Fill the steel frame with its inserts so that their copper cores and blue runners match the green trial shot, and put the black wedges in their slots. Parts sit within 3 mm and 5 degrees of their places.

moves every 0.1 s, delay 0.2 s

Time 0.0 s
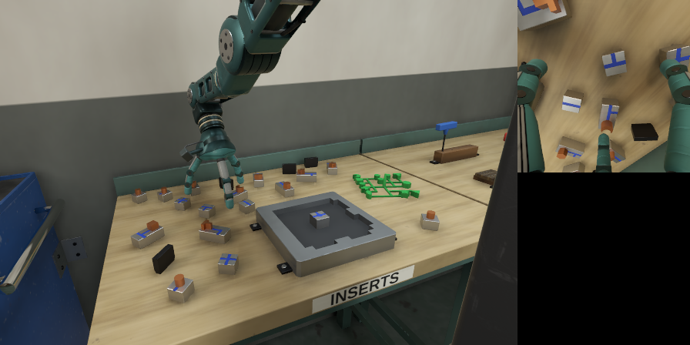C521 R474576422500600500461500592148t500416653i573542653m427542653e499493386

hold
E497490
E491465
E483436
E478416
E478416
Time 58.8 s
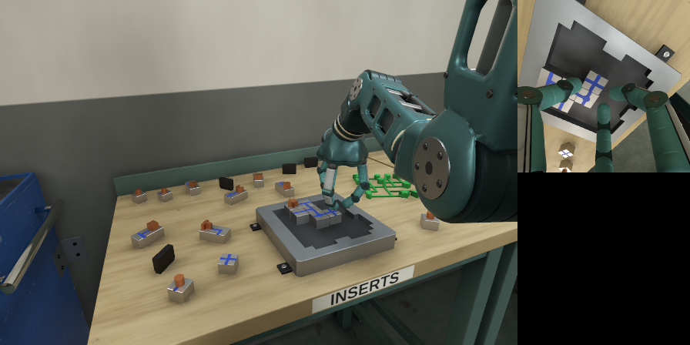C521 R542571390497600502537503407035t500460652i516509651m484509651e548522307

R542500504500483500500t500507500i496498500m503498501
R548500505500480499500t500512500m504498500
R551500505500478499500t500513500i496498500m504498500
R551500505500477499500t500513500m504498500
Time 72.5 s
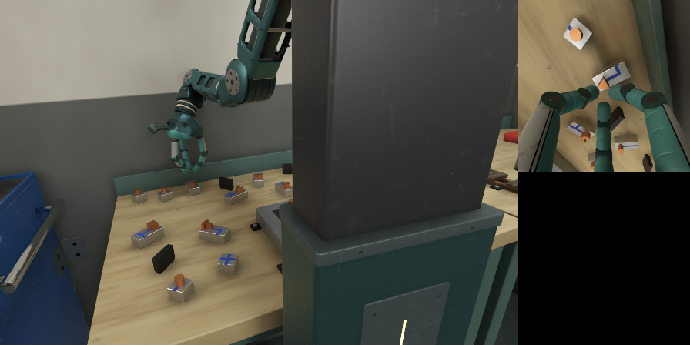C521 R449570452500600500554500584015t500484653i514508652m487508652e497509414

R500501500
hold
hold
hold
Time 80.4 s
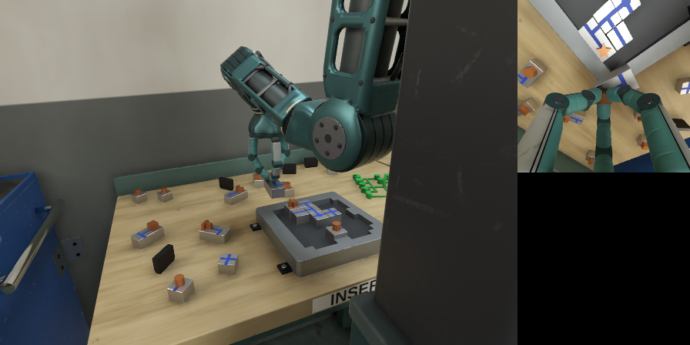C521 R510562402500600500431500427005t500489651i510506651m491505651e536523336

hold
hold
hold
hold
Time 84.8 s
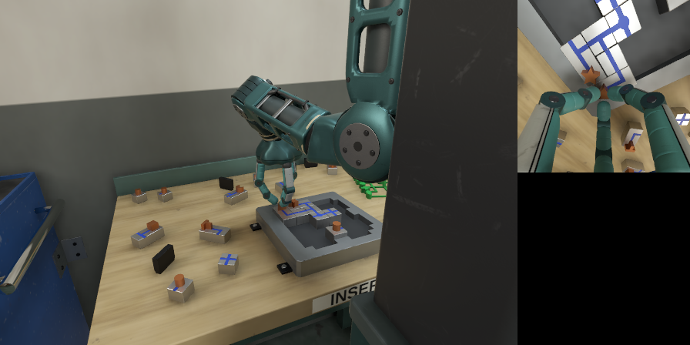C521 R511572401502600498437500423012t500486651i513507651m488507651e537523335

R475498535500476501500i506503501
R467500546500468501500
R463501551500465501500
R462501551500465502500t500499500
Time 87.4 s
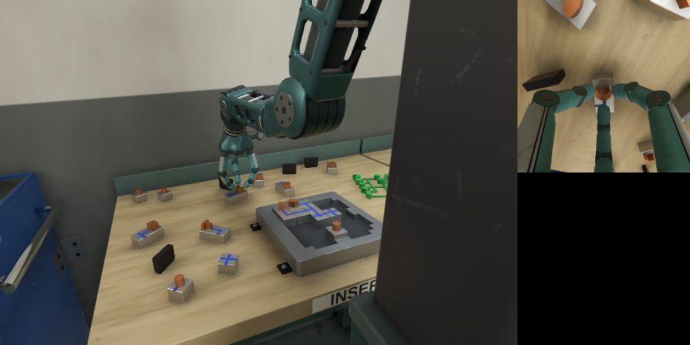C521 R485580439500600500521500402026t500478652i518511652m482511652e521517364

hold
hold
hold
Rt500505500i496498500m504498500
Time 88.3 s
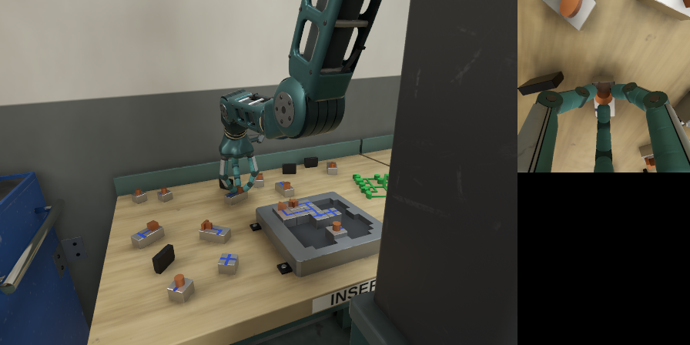C521 R485581439500600500521500402021t500481653i517510653m485508653e520517365

Rt500514494i484491492m513493492
Rt500521490i475486485m522488485
R500493500t500522489i473485483m524486483
R500479500t500523488i472484481m526485482
R500468501t500525486i470483479m527484480
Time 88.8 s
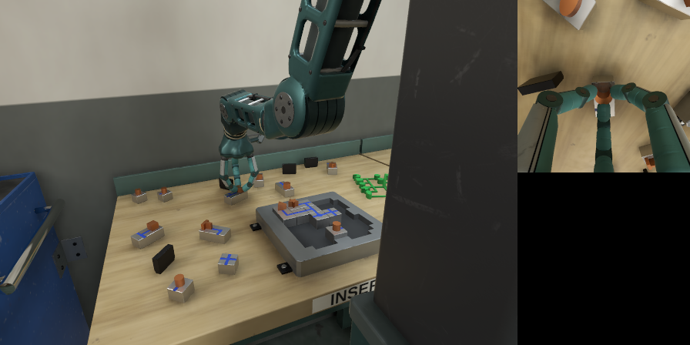C521 R485581439500600500521500402017t500482652i515509652m488507651e521517364

R500463501t500527484i467481475m530483476
R500464500t500530481i464480471m532481472
R500465500t500531480i464479470m533481471
R500474500
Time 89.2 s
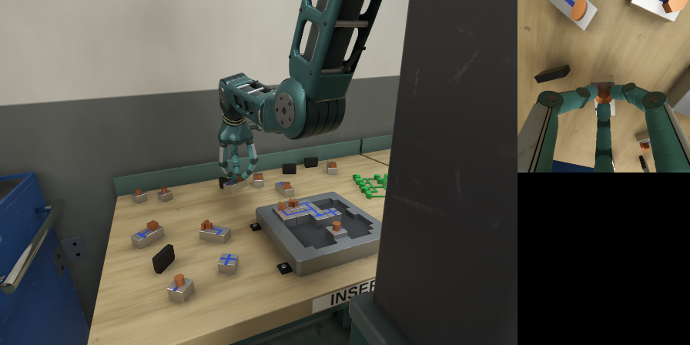C521 R485568439500600500521500402016t500482652i515509652m488507651e520517365

R500487500
R500496500
hold
hold
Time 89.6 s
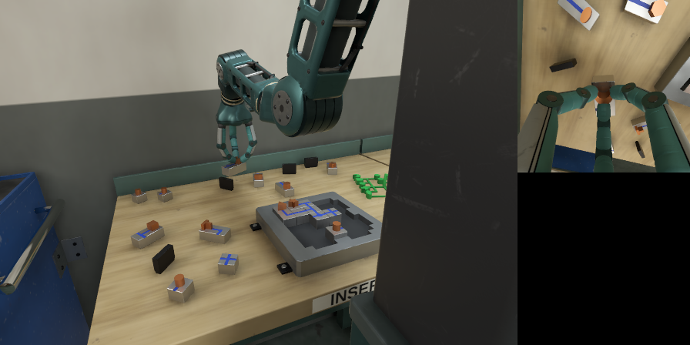C521 R485560439500600500521500402016t500483652i515509652m488507651e520517366

B497500500
B488500500
B474500500
B461500500
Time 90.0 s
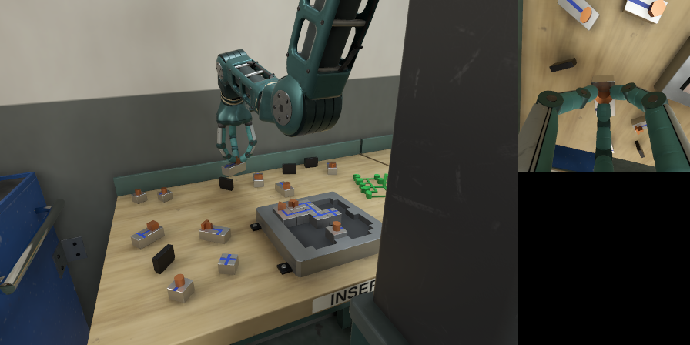C521 R485560439500600500521500402016t500483652i515509652m488507651e520517364

B451500501
B443500501
B439500501
B438500500
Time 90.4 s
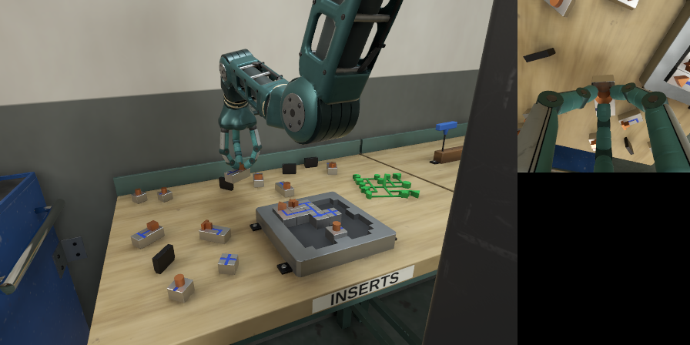C521 R490560422500600500521500402016t500483652i515509652m488507651e525516344

B441500500
B447500500
B456500501
Ri463480469m533481472 B467500501
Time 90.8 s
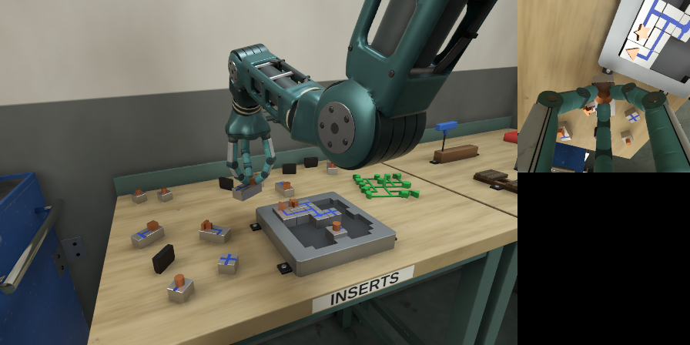C521 R497560395500600500521500402016t500483652i515509652m488507651e532517319

B479500500
R499501504499500500500
hold
hold
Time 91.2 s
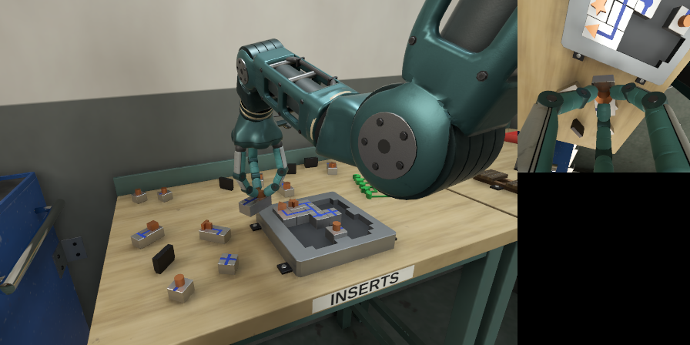C521 R500559382500600500521500402016t500483652i515509652m488507651e535517309

hold
hold
hold
hold
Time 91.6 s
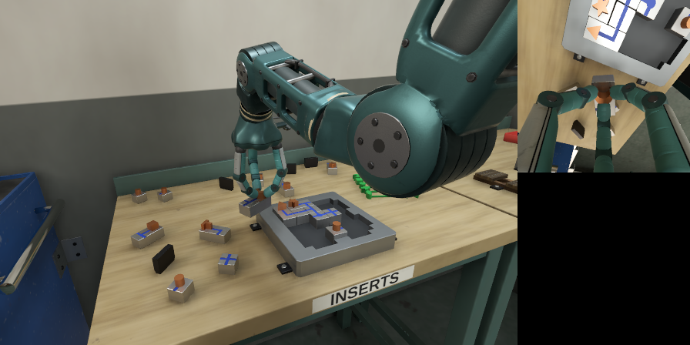C521 R500560384500600499521499402016t500483652i515509652m488507651e535516310

R500499500
Ri463480469m532482473
hold
R502498499
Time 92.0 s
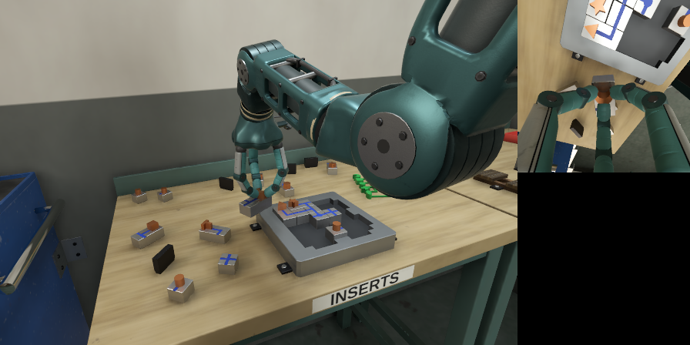C521 R500560383500600500521500402016t500483652i515509652m488507651e535516310

R508498498500502500500
R518498499500504500500
R533499500500507500500
R546499500500510500500
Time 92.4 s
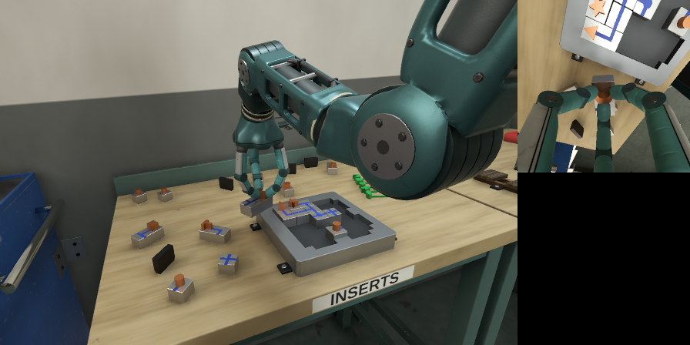C521 R502560383500600500519500402016t500483652i515509652m488507651e536517309

R554499500500513500500
R558499499500515500500
R559499498500516500500i463480468
R557499499500515500500i463480468
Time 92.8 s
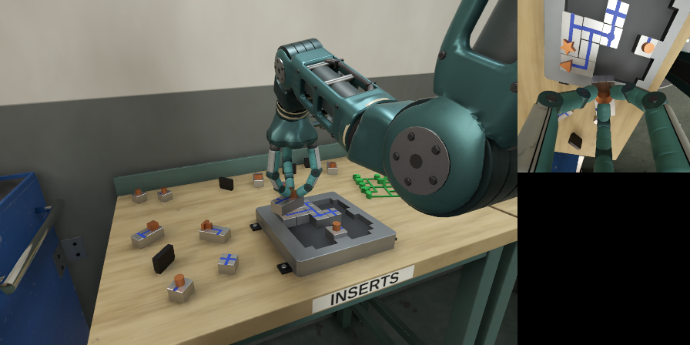C521 R523560383500600500503500400016t500483652i515509652m488507651e544520304

R552503499500514499500i463480468
R544508499500512499500i463480469
R527512500500508499500i463480469
R511512500i463480469
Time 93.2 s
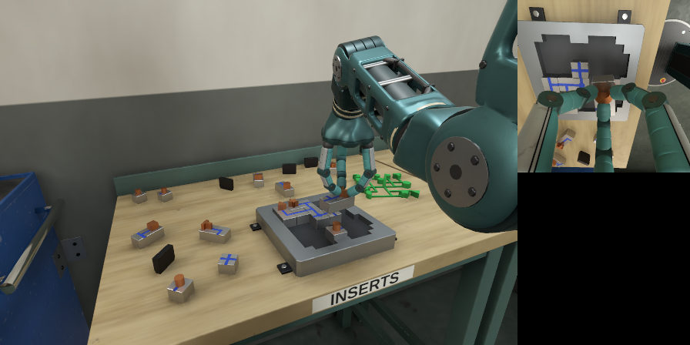C521 R547561381500600500480500402016t500483652i515509652m488507651e550521300

R503507499500501500500i463480469m532482474
Ri463480469
R499499500i463480469
Ri463480469
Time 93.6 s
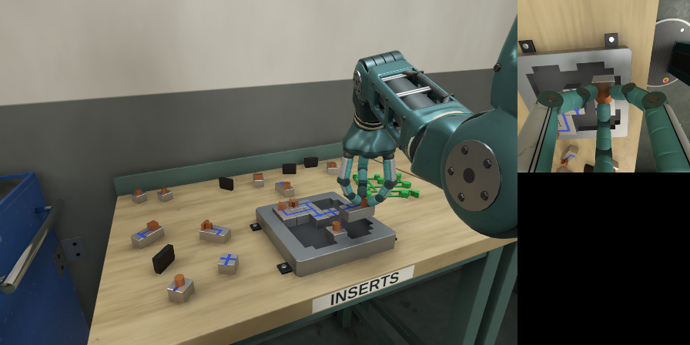C521 R552565381500600500475500403016t500483652i515509652m488507651e550521299

R500499500i463480469
R502502500500500502500i463480469
R503506499499500503500i463480469m532482474
R502508499i463480469m532482474
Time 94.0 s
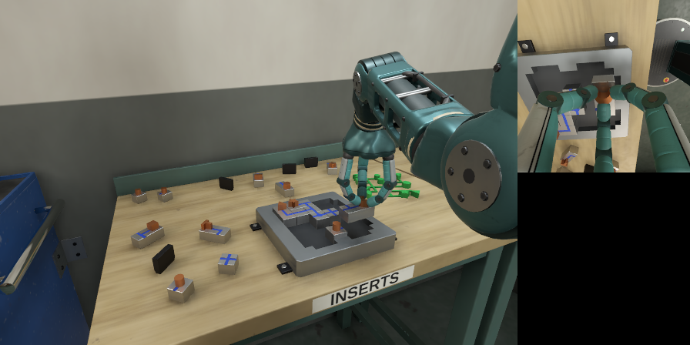C521 R552566381499600500475500403016t500483652i515509652m488507651e550521299

R501507500i463480469m532482474
R500505500i463480469m532482474
R499505499i463480469m532482474
R498504499i463480469m532482474
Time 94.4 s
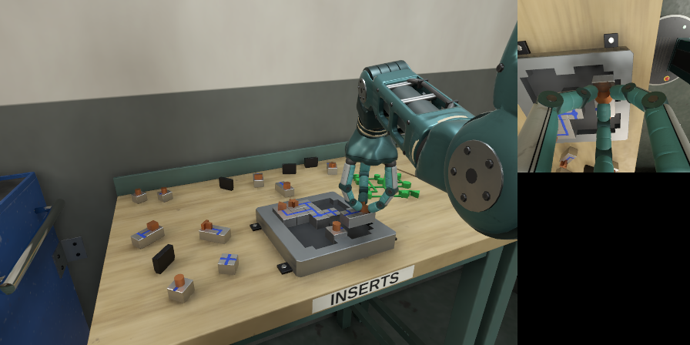C521 R552569381497600499475499403016t500483652i515509652m488507651e551521299

R498503499i462481469m532482474
R499502500i462481469m532482474
R500502500i462481469m532482474
R500502500i462481469m532482474
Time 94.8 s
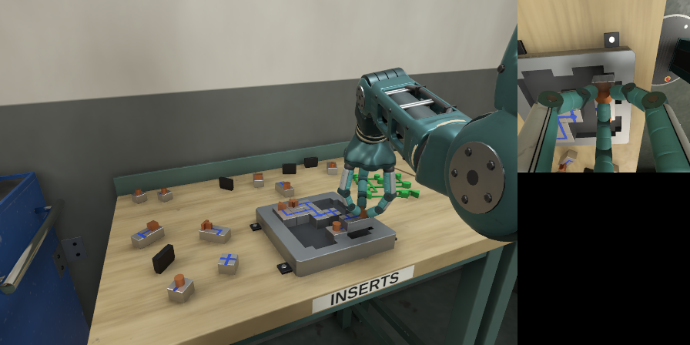C521 R552572381497600499475499403016t500483652i515509652m488507651e551521299

R500502500i462481469m532482474
R500504499i462481468m532482474
R500505499i462481468m532482474
R500505499i462481468m532482474
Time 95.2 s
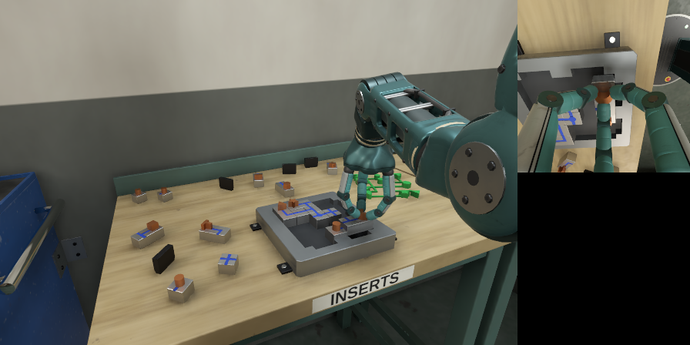C521 R552573381497600499475499403016t500483652i515509652m488507651e551521298

R500504500i462481468m532482474
Ri462481468m532482474
Ri462481468m532482474
Ri462481468m532482474
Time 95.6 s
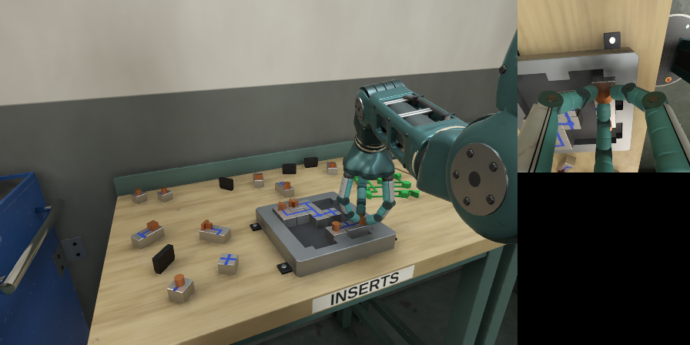C521 R552576381497600499475499403016t500483652i515509652m488507651e551521298

Ri462481468m532482474
R500500500t500523487i471486480m524487484
Rt500507497i491495496m508496496
Rt500499500i501500500m499500500
Rt500499500
Rt500499500i501501500m499501500
Rt500499499
Rm499500499
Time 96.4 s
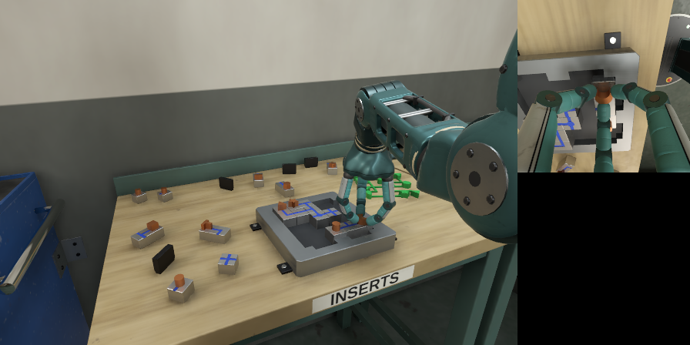C521 R552576381497600499475499403021t500480652i518510653m486508652e551521298

Ri500500499
R500498499
R500490499
R500484500
R497486499m499501500
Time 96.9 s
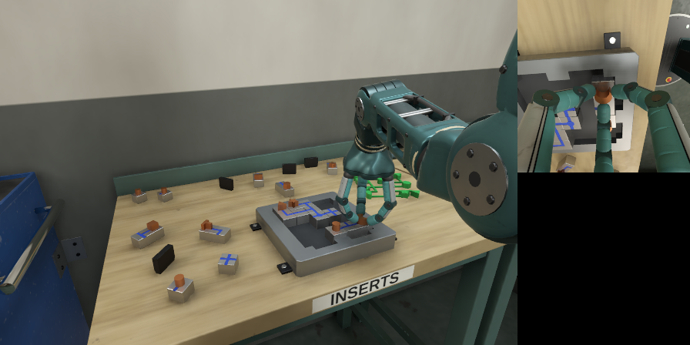C521 R552574381497600499475499403022t500479652i518510652m485508651e551521298

R491492497t500496501i504502501m494504501
R480497493500499500500t500490501i509505501m488507501
R470499490t500485501i513508501m485509501
R462500486500499499500t500483500i515509500m484509501
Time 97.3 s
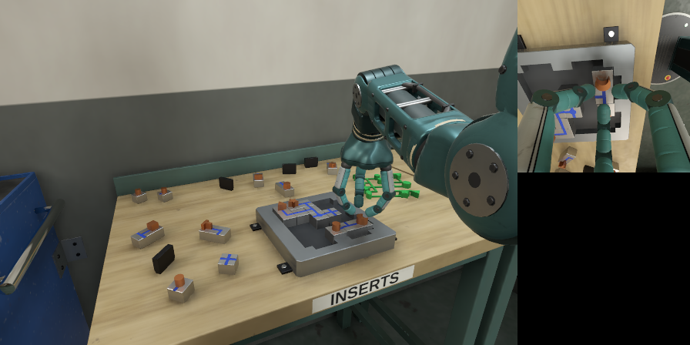C521 R547570380497600500476499403031t500475652i521512652m481511652e550522298

R456500485500498499500
R454500484500498500500m493504500
R454500484500498500500
R455501484500498500500
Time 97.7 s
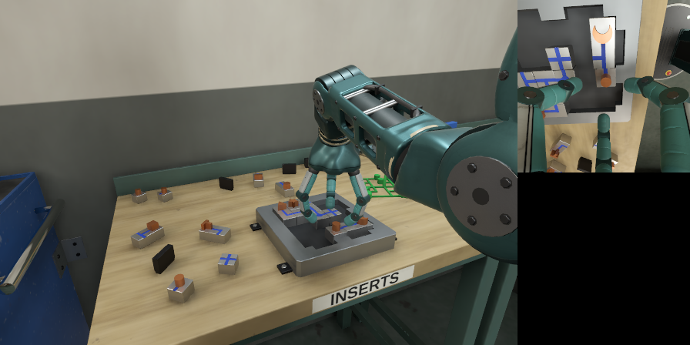C521 R529570374498600500478500402064t500459652i535520652m466520653e546522295

R454501485500498500500
R454500484500498500500
R454499484500498500500
R455500484
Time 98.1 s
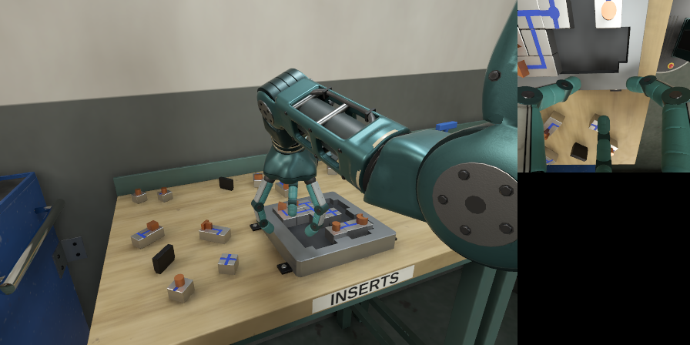C521 R509570368499600500481500402066t500458652i536521652m464521652e541521295

R456500485499499500500
R461500487
R468500489500499500500
R478501492
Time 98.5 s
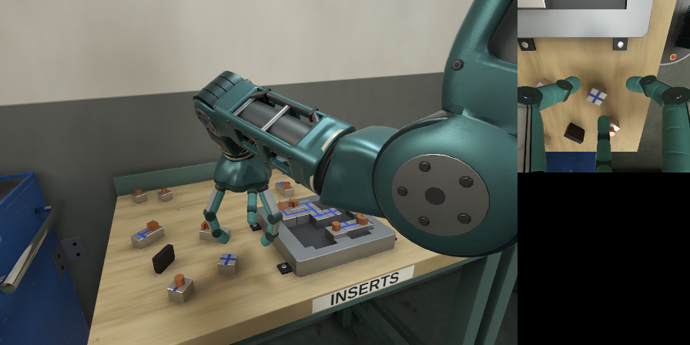C521 R490570362500600500483500402066t500458652i536521652m464521652e533520298

R487502496500500500500
R495501498
hold
hold
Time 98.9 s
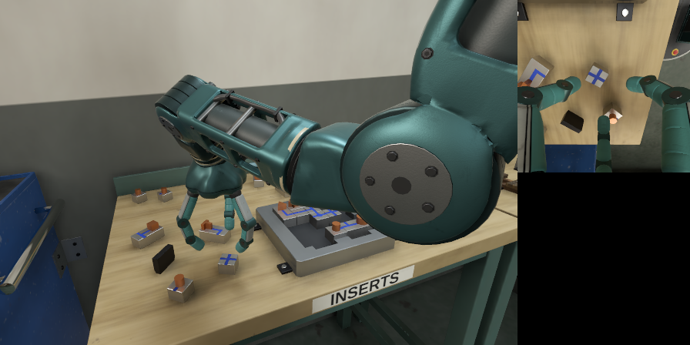C521 R483571359501600500483500401066t500458652i536521652m464521652e530518299

hold
hold
R500512500
R500523500
R500527500
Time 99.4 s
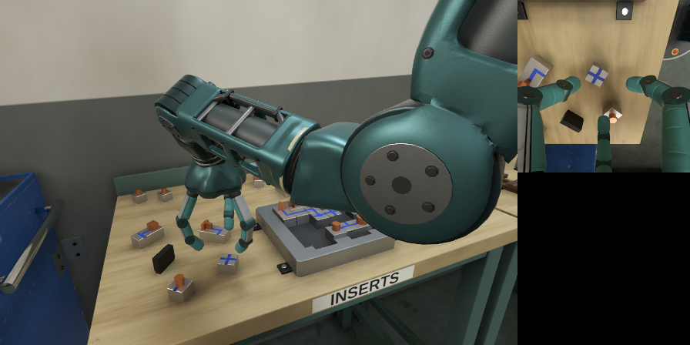C521 R483571359500600500483500401066t500458652i536521652m464521652e530519299

R500525500
R501519500
R500513500
R500508500
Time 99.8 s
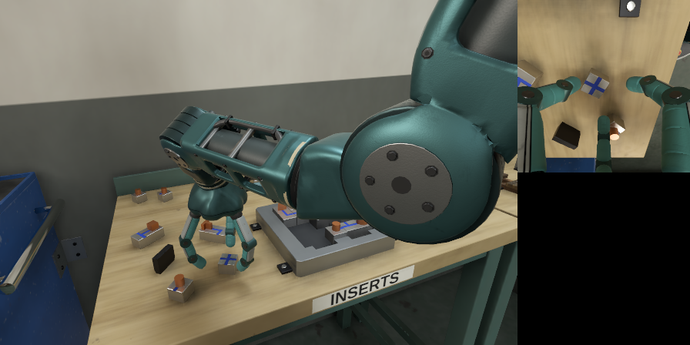C521 R483582359500600500483500401066t500458652i536521652m464521652e530518299

R500504500
R500502500
R500501500
hold
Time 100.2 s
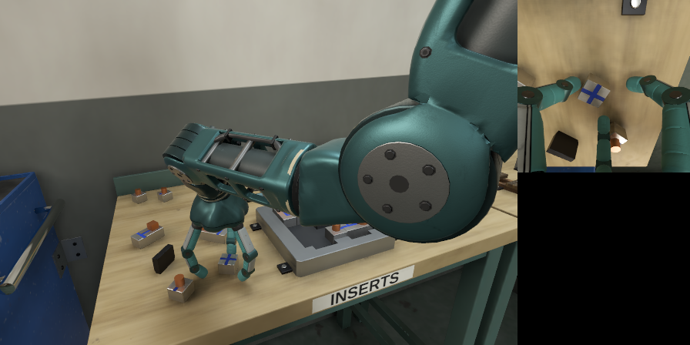C521 R483586359500600500483500401066t500458652i536521652m464521652e529518299

Rt500502500i498499500m502499500
Rt500505500i496498500m504498500
hold
Rt500505500i496498500m504497500
Rt500499500i496498500m504498500
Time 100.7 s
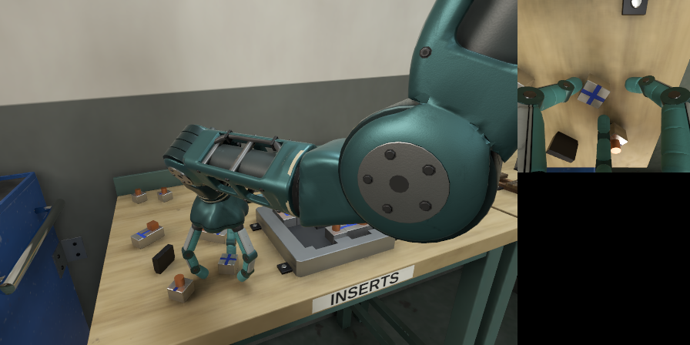C521 R483586359500600500483500401060t500462652i533519652m467519652e529518299

Ri496498500m504498500
Rt500498500i496498500m504498500
Ri496498500m504498500
Ri496498500m504498500
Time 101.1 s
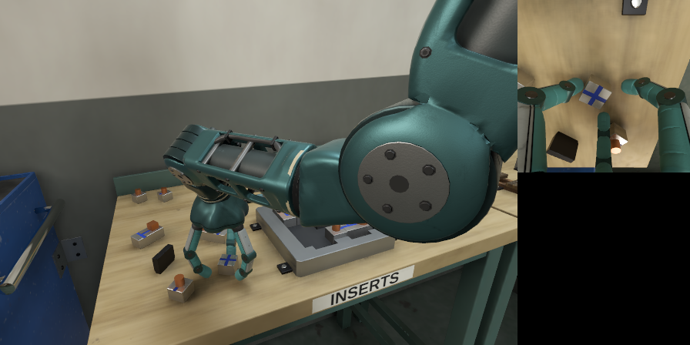C521 R483586359500600500483500401054t500461652i529517652m471517652e529518299

Ri496498500m504498500
Ri496498500m504498500
Ri496498500m504498500
Ri496498500m504498500
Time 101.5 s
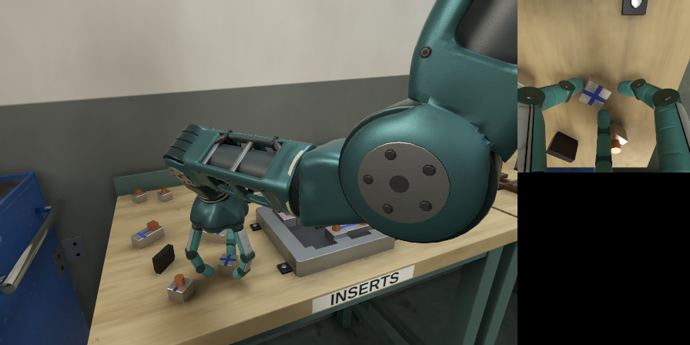C521 R483586359500600500483500401047t500461652i524514652m476514652e529518299

Ri496498500m504498500
Ri496498500m504498500
Ri496498500m504498500
Ri496498500m504498500
